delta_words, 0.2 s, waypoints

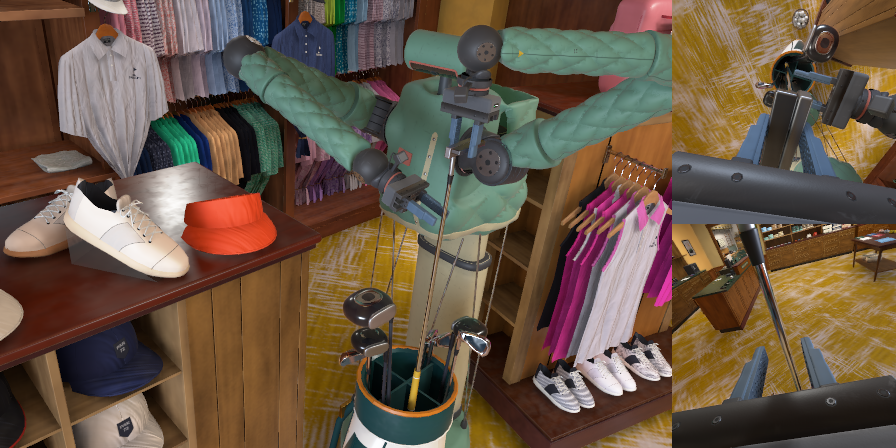R 258 573 1179, 71 28 -65, -67 0 -74, 40. L 292 411 1179, -1 100 -1, -75 0 66, 36. Camera 1996, 2 46 89, 100 -5 0

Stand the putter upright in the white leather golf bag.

R left 31 up 12 away 29 tipaway 0 L left 2 down 41 away 5 ccw 1 tipright 1 close 10
